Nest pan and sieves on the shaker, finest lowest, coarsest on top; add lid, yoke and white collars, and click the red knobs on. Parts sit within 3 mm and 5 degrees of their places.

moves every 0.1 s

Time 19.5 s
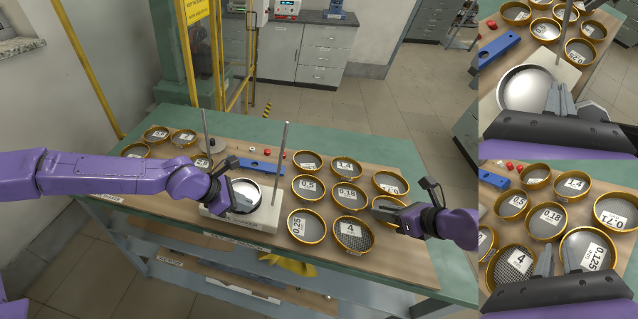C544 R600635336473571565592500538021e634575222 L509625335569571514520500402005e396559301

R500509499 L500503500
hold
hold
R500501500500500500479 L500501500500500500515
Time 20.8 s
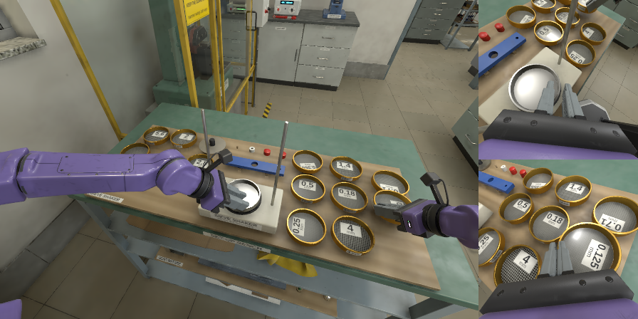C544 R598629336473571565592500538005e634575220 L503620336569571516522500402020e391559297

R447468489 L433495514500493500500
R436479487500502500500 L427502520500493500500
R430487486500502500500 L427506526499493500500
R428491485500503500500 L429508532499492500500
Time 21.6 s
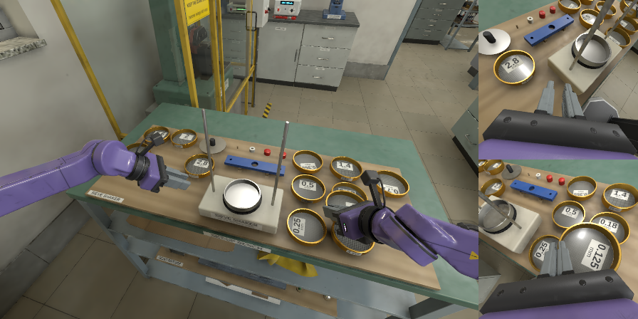C544 R556619328477571567595500533005e632562237 L461622356566570526537500407020e375571276

R426492484e468467565 L438508550500492501500
R426492484501503500500e460469568 L439507550500492501500
R426492484501503500500e451469568 L439507550500492501500
R426493484 L438507550500492500500
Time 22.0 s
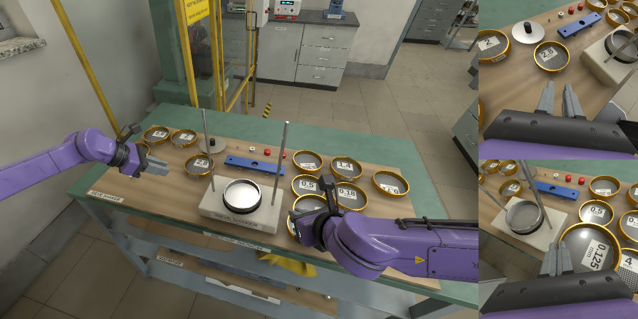C544 R533617323480571568596499529005e621551258 L442625372563571531545499411020e375571278

R426492486500502501500 L438507550501492500500
R426493489500502501500 L439508549501491500500
R427493499500503501500 L440508548501492501500
R429495511 L444510546501492501500
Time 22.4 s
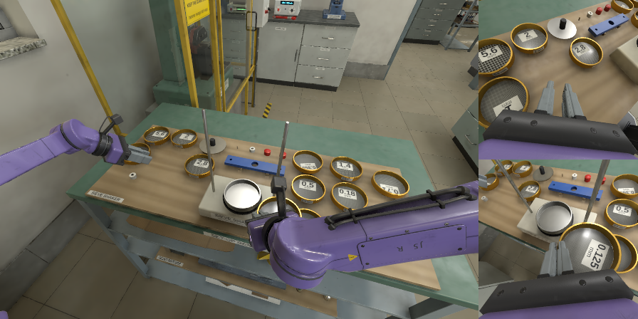C544 R510615322482571568596500526005e600544277 L423627388560571537552500415020e380570285

R436497528500503500500 L456513536500494500500
R446499543 L470516525500495500500
R461502555500502500500 L484512514
R474504559501502501500
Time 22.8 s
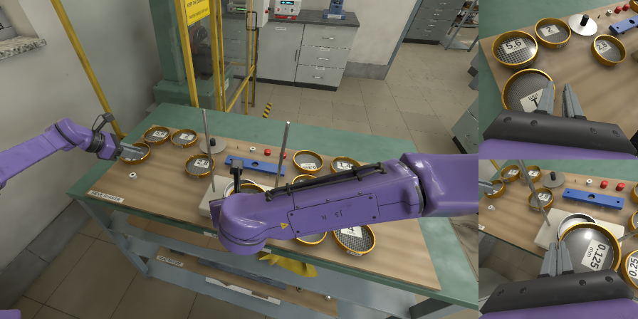C544 R493615335484571568597500523005e582546287 L414631396559571540556499417020e385572292

R486508551501502501500 L498502502
R494510538
R499508523
hold
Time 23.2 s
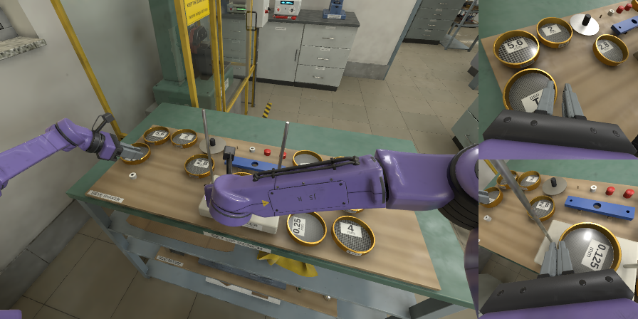C544 R490618346484571569598500522005e576551290 L413632396558571540557500418020e385572293

hold
hold
hold
hold
R501503500
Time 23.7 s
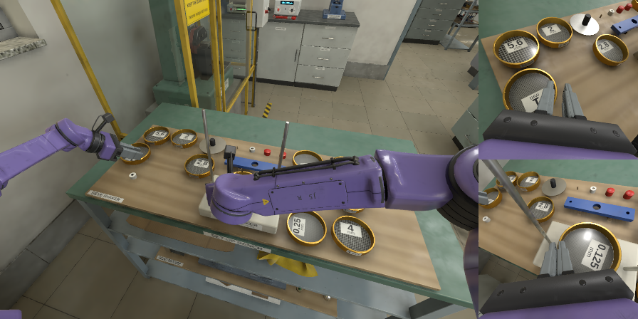C544 R491618347484571569598500522005e576551290 L413632396558571540557500418020e385572293

R501506500
R501509499
R500509499
R500508499
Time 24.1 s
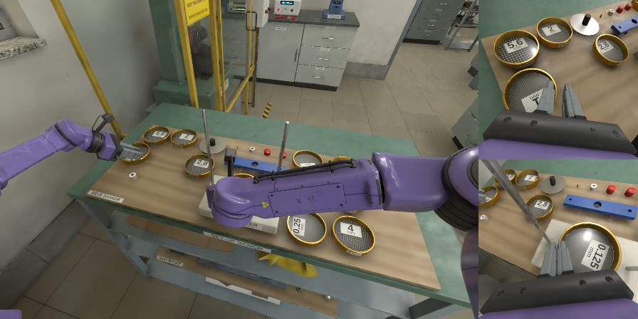C544 R491621347484571569598500522005e576552291 L413632396558571540557500418020e385572293

R500505500500500499515
hold
hold
hold
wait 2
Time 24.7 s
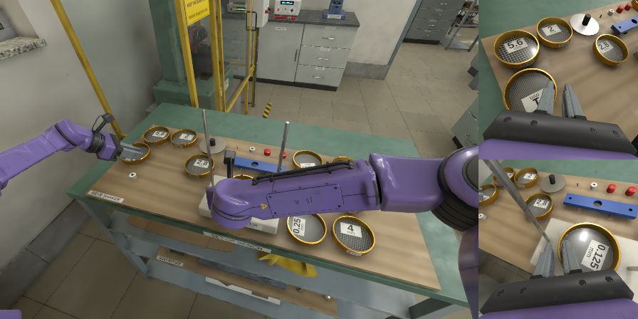C544 R491622347485571569598499522020e575553291 L413632396558571540557500418020e385572293

R502486497
R506474492
R522473483500499500500
R540482474500498500500
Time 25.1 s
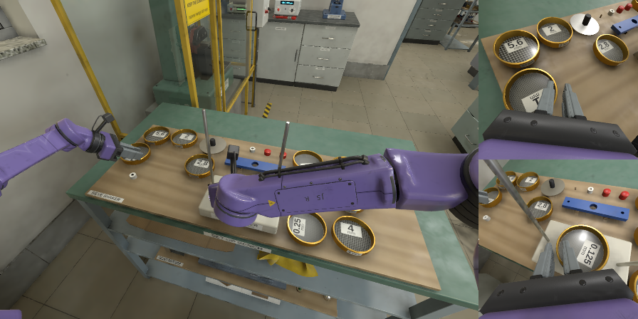C544 R494615344485571569597499522020e579549289 L413632396558571540557500418020e386572293

R555492469500497500500
R562500467500496500500
R565506470500496500500
R565511475499496500500
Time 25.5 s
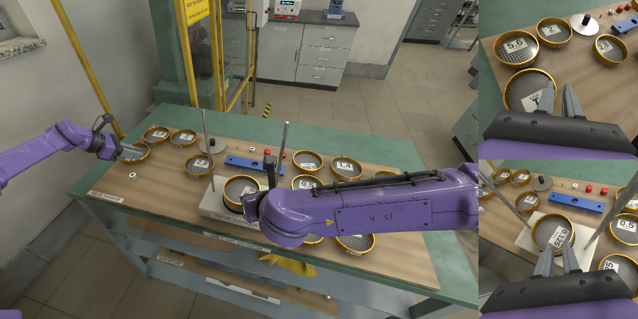C544 R513615334481570569596499527020e597547280 L413632396558571540557500418020e385572293

R566513487499496500500
R567515499499496500500
R568515511
R568516518500497500500
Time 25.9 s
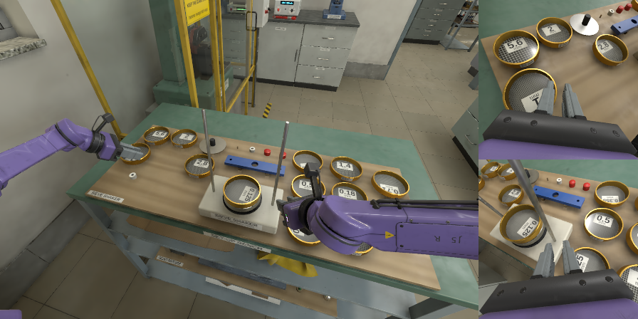C544 R534619334479571567595500530020e616553266 L413632396558571540557500418020e385572293

R566515523500496500500
R566515525500496500500
R565514527500496500500
R565514527500497500500
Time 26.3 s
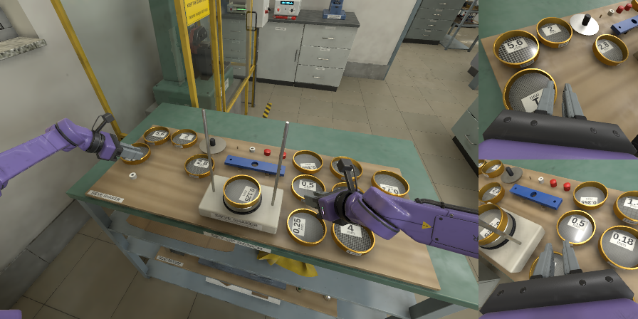C544 R554624342476571566594500535020e626559253 L413632396558571540557500418020e385572293

R563515526500497500500
R559516524500497500500
R546518519
R531518513
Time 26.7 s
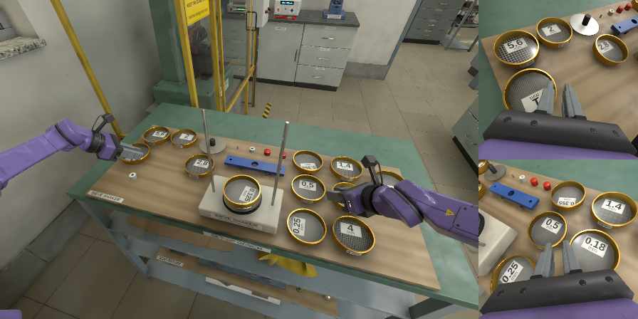C544 R572629349473571565593500538020e629562247 L413632396558571540557500418020e385572293

R517513507501499500500
hold
hold
R501501500500500500500
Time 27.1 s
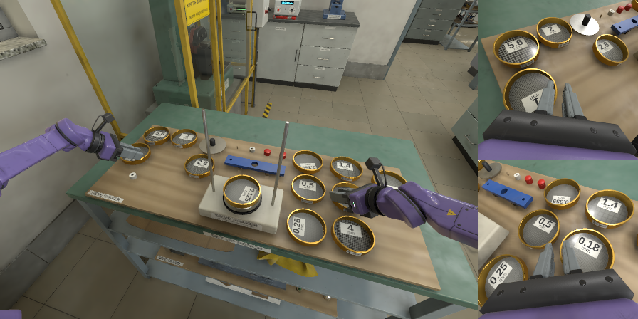C544 R575632350473570566592500538020e630563246 L413632396558571540557500418020e385572293

hold
hold
R500507499
R500513499
R501516499
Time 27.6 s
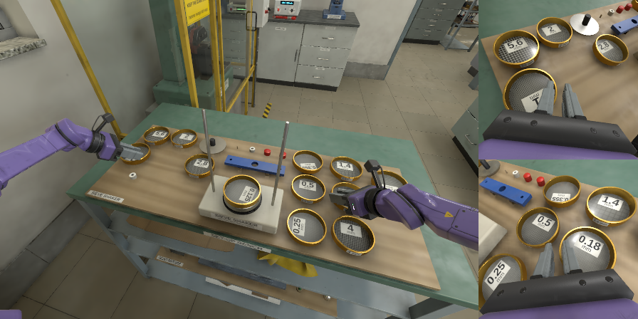C544 R575634350473571565592500538020e630564247 L413632396558571540557500418020e385572293

R501514500
R500509500
hold
hold
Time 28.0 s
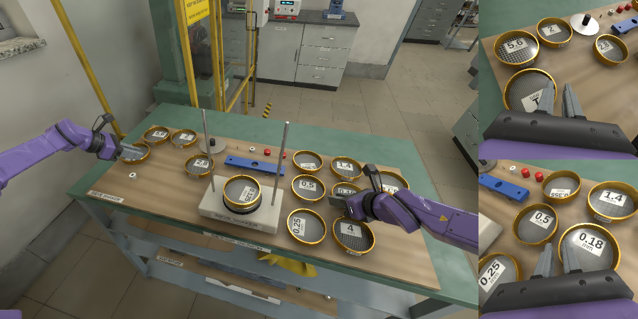C544 R575637350473571565592500538020e630565248 L413632396558571540557500418020e385572293

R500500500500500500480
hold
hold
hold
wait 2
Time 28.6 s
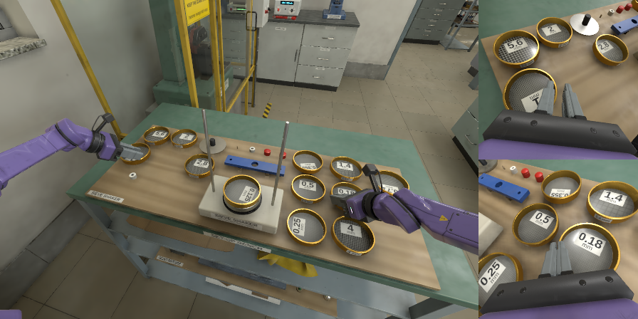C544 R575637350473571565592500538003e630565248 L413632396558571540557500418020e385572293

R498485499
R494471496
R479462488
R463463477
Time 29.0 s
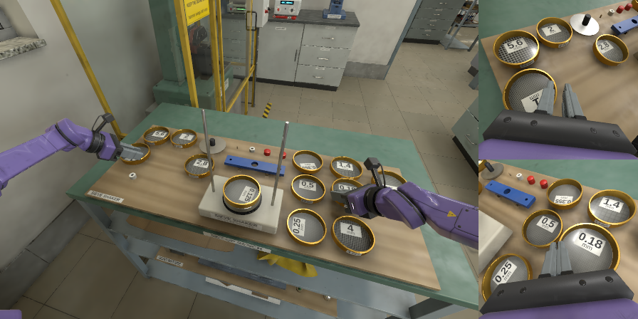C544 R571629348473571565592500538003e630563246 L413632396558571540557500418020e385572293

R449470469
R441477465
R437483463
R436484463500499500500
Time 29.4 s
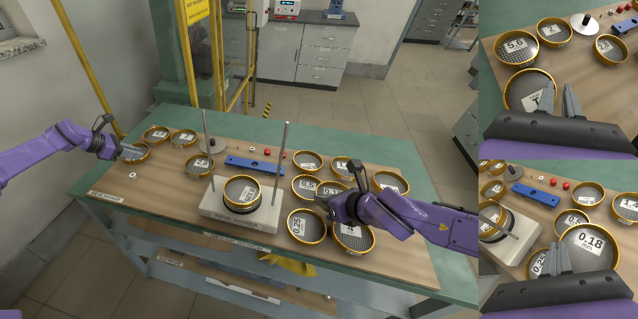C544 R553622337473571565593500538003e629559247 L413632396558571540557500418020e385572293

R436485462
R435485462
R435485462
R435485463
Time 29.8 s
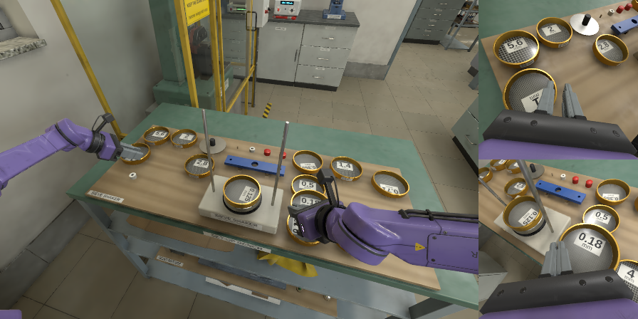C544 R533617326473571565592500538003e622553257 L413632396558571540557500418020e385572293

R433485467
R432486474
R430488489
R430490505
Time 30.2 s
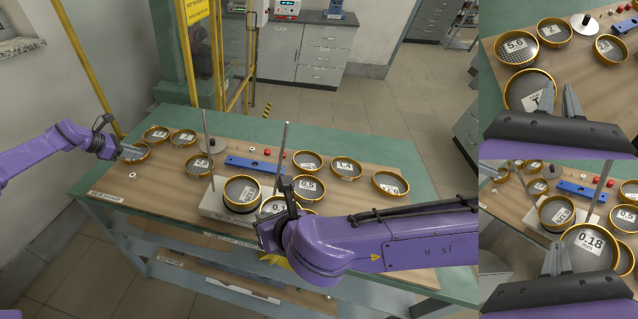C544 R511613320473571565592500538003e607545272 L413632396558571540557500418020e385572293

R435493524500499500500
R443496540
R457498553
R471499559501499501500
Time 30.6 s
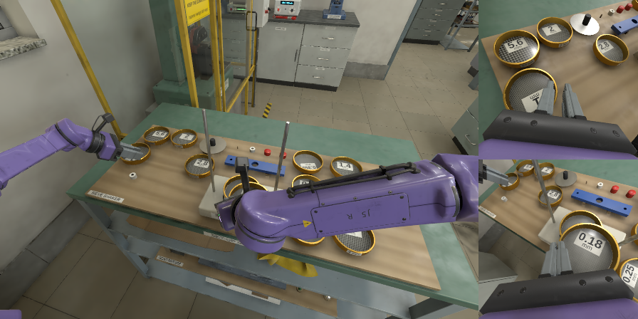C544 R494612332473572564592500539003e589544283 L413632396558571540557500418020e385572293

R484503552501499501500
R492507539
R498506524
R500504512
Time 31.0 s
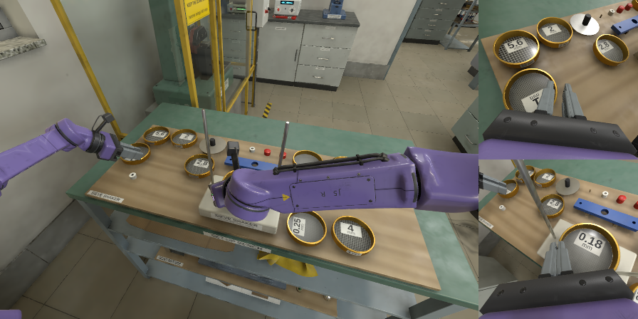C544 R491613344472571565592500540003e584549287 L413632396558571540557500418020e385572293

hold
hold
hold
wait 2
R501503500
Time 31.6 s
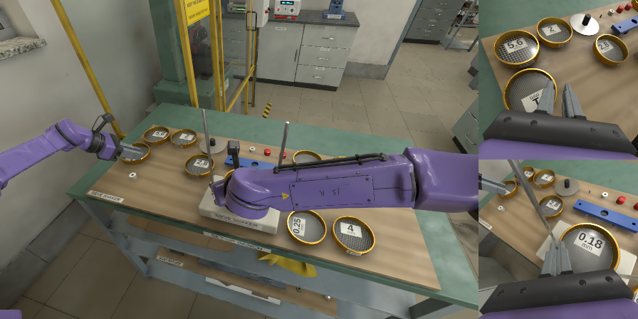C544 R491614344472571565592500540003e584549288 L413632396558571540557500418020e385572293

R501505500
R501508500
R501508500
R501507500
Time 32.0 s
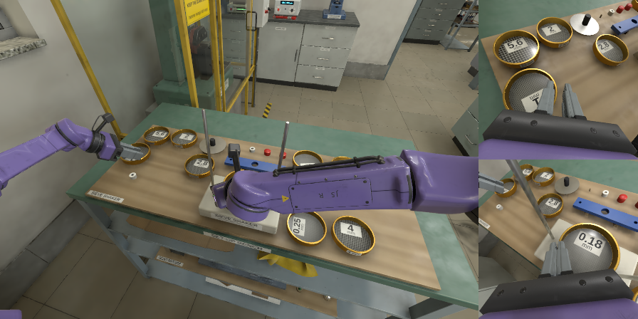C544 R491616345472571565592500540003e584550288 L413632396558571540557500418020e385572293

R500504500500500500517
hold
R500501499
hold
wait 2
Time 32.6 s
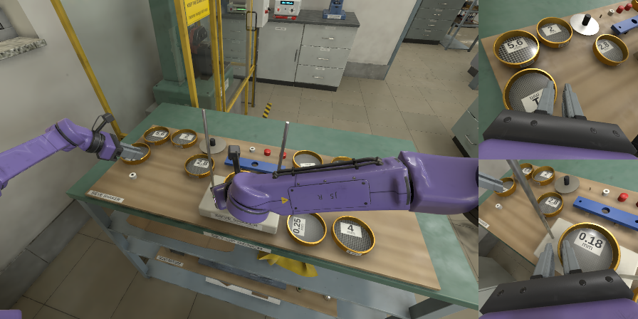C544 R491617344472571565592500540020e584551288 L413632396558571540557500418020e385572293

R503486497
R507474493500499500500
R523473485500494500500
R540482477500489500500
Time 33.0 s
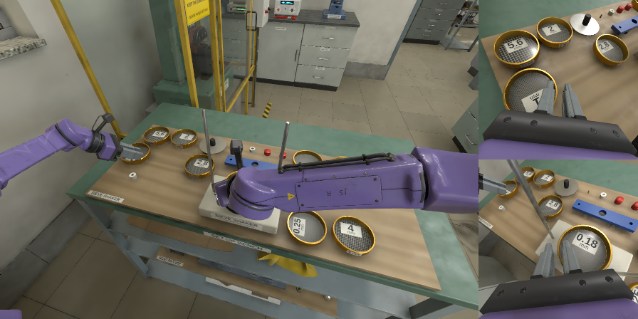C544 R493611343471571564591500541020e587548286 L413632396558571540557500418020e386572293

R554495472500485500500
R560506469500483500500
R560517469500483500500
R558526470500484500500
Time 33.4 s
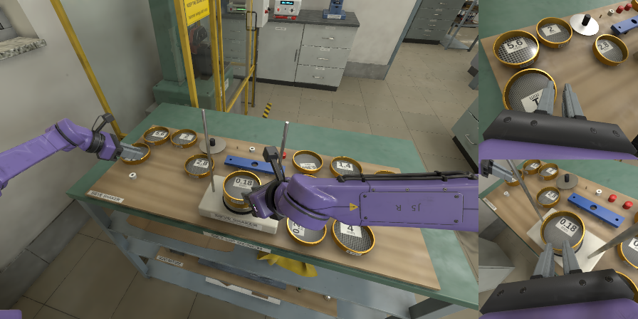C544 R510611334461571559583499556020e608550274 L413632396558571540557500418020e385572293

R556532471500484500500
R555535472499484500500
R553537473499485500500
R548536475499486500500
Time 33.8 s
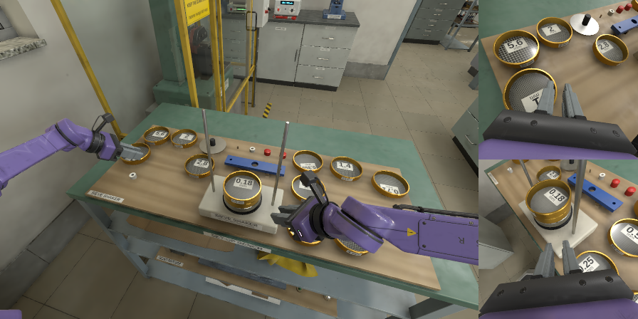C544 R528622325452571551572499569020e624559256 L413632396558571540557500418020e385572293

R536533481500490500500
R523527488500493500500
R512519493
hold
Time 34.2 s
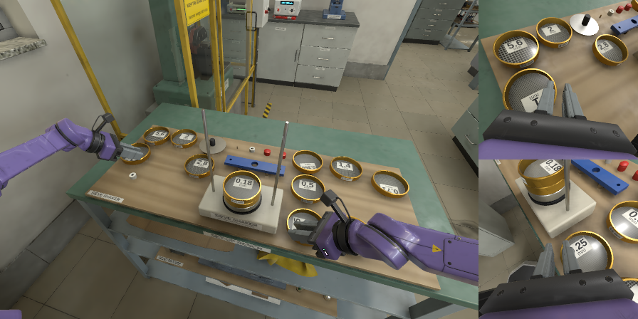C544 R537631320447571547565499576020e630564247 L413632396558571540557500418020e385572293

hold
hold
hold
R501507500
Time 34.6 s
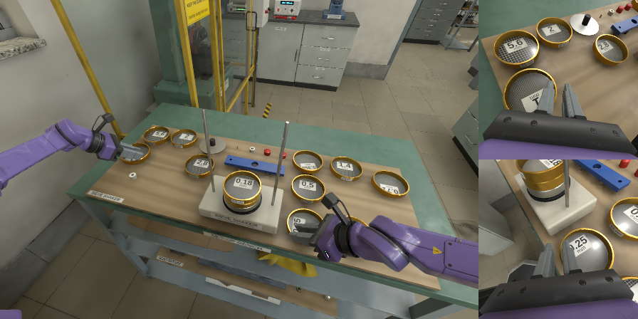C544 R538632320447571546565500576020e630564246 L413632396558571540557500418020e385572293

R501514499
R501516499
R501514499
R501509500
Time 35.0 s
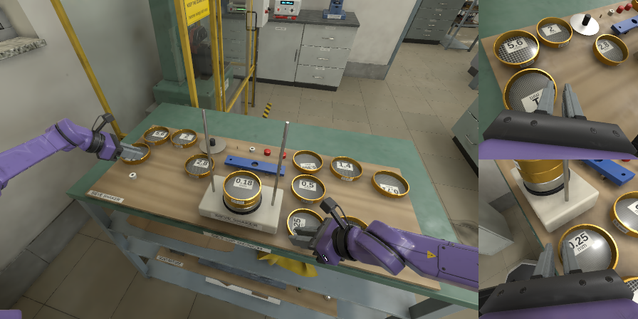C544 R538636319447571546565500576020e630566247 L413632396558571540557500418020e385572293

hold
hold
R500500500500500500480
hold
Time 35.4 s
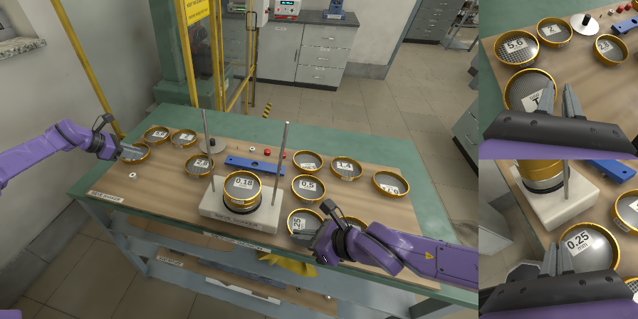C544 R538637319447571546565500576005e630566248 L413632396558571540557500418020e385572293

hold
hold
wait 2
R499485499
R496470498
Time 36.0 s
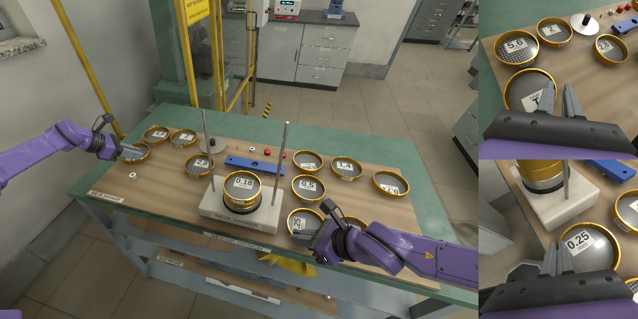C544 R538637319447571546565500576005e630566247 L413632396558571540557500418020e385572293

R484456493
R471450488500501500500
R458450484
R450453483500502500500
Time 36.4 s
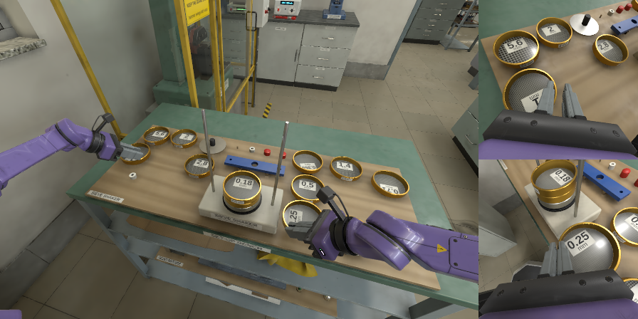C544 R531622317447571546566500575005e628560248 L413632396558571540557500418020e385572293

R444457486
R441460491501502500500
R439468502
R438477514501502501500
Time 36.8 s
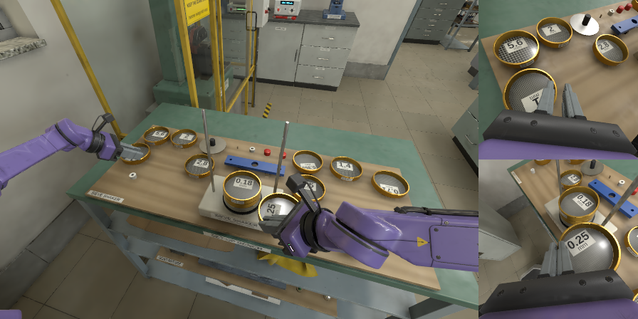C544 R513610314449571548567499574005e618549261 L413632396558571540557500418020e385572293

R442487530
R449494544500502501500
R462498555500502501500
R475501558
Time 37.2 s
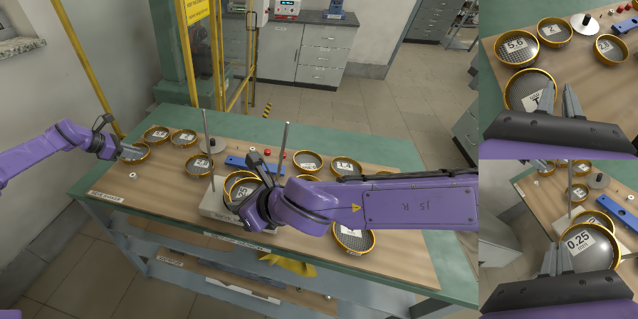C544 R497607326449571548569500572005e602545275 L413632396558571540557500418020e385572293

R487505550501502501500
R494509537
R499508522
hold
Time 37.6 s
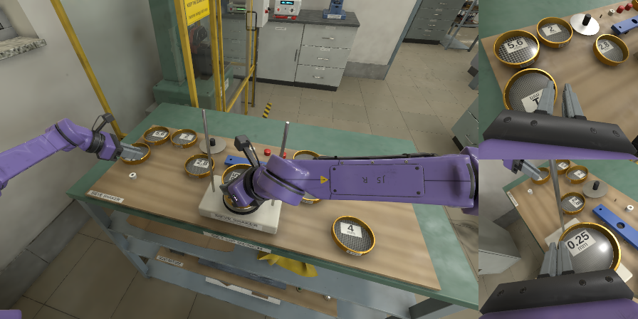C544 R493609339449571549570500571005e596548281 L413632396558571540557500418020e385572293

hold
hold
hold
R501503500
R501506500
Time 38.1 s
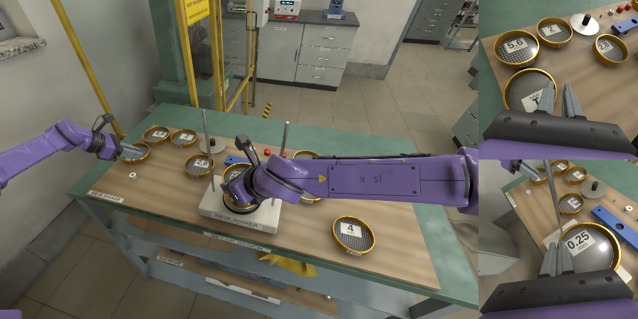C544 R493609340449571550570500571005e596548282 L413632396558571540557500418020e385572293

R501509500
R501509499
R501508499
R500505499500500500515
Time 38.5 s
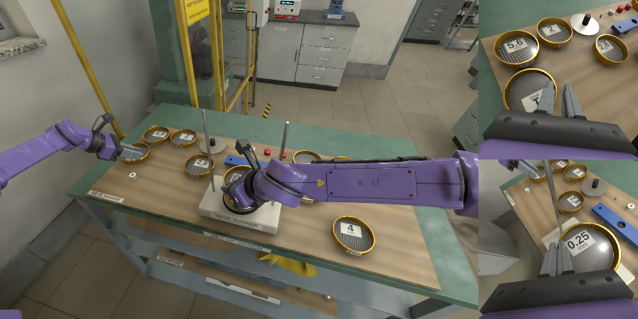C544 R493612340449571550570500571005e596549282 L413632396558571540557500418020e385572293

R500503500
hold
hold
hold
hold
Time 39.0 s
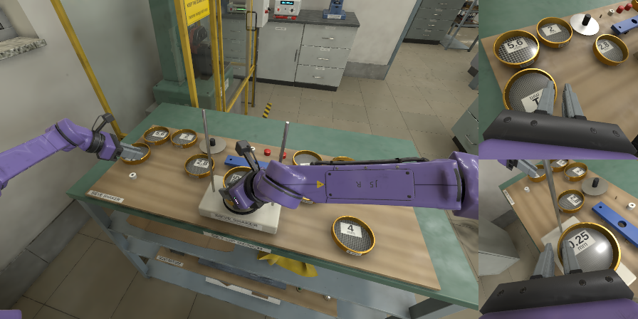C544 R493613340449571550570500571020e596550282 L413632396558571540557500418020e385572293

R503486497
R509475494
R526473487500503500500
R543483480500505500500
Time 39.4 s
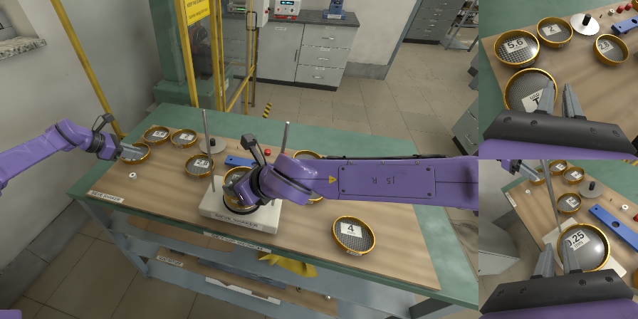C544 R498606337450571550571500570020e599547279 L413632396558571540557500418020e386572293

R557496476500507500500
R565506477500508500500
R568513483500508500500
R568517492500508499500
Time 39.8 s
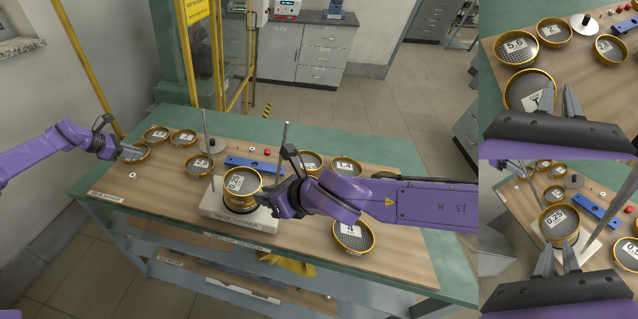C544 R517608331454570555577500564020e613548267 L413632396558571540557500418020e385572293

R564519509499508499500
R559520525499508499500
R550520542499508500500
R541520553500509500500
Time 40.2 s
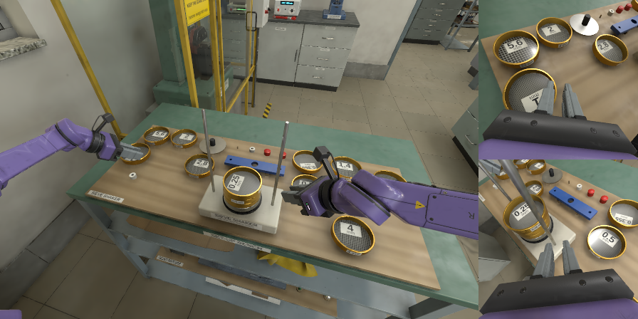C544 R535614339459571558582500558020e622554258 L413632396558571540557500418020e385572293

R532520561500509500500
R525520565500508499500
R521519567500508499500
R519519568501508500500
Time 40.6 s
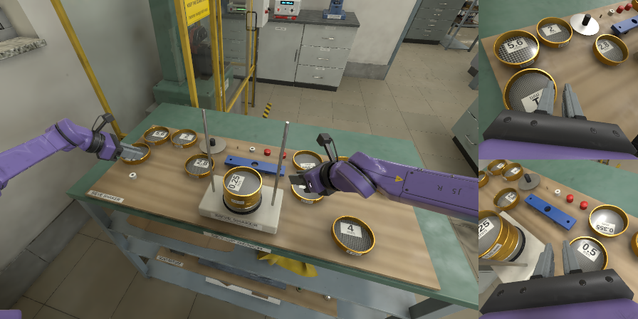C544 R544620359465571561587500550020e618556265 L413632396558571540557500418020e385572293

R518518568501509500500
R518519568501509500500
R517519566501508500500
R515520561501507500500
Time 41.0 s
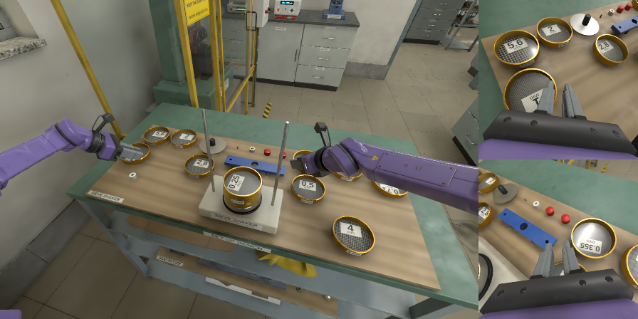C544 R550626380470571564591500542020e610561276 L413632396558571540557500418020e385572293

R511520546501506500500
R507519531
R504513516
hold
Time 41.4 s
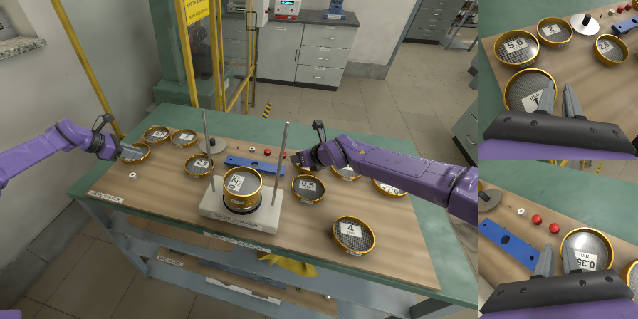C544 R552631390473571565592500539020e604567282 L413632396558571540557500418020e385572293

hold
R500501501
hold
hold
R500507500
